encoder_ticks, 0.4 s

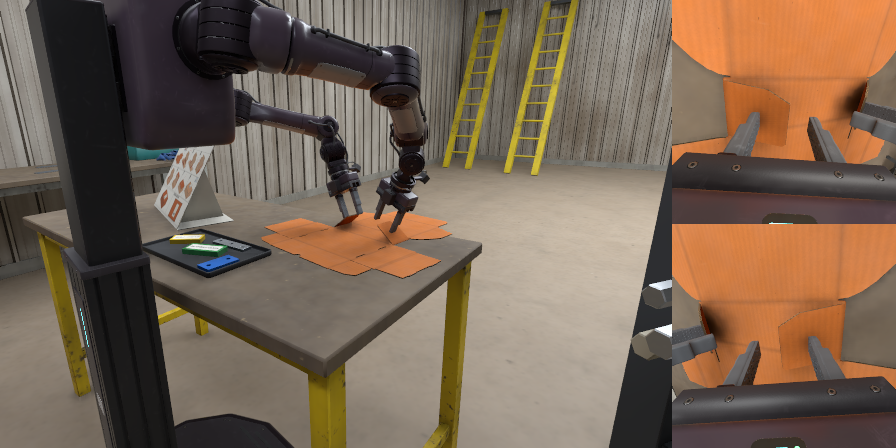R joints 79 21 -109 55 -49 24 -50, 601 -86 852, 0 42 -91, 1 -91 -42, 56. L joints 67 16 -80 46 -66 5 -65, 601 54 853, 0 -43 -91, 0 -91 43, 56. Torso joints 793. Base. Camera -265 -841 1181, 64 72 -28, 74 -67 -2
2949,2288,809,2678,1489,2316,1485,56,2814,2232,1138,2570,1301,2104,1305,56,793,0,0,2048

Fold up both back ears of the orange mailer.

2921,2253,802,2631,1509,2319,1480,56,2800,2195,1123,2515,1327,2114,1287,56,792,0,0,2048
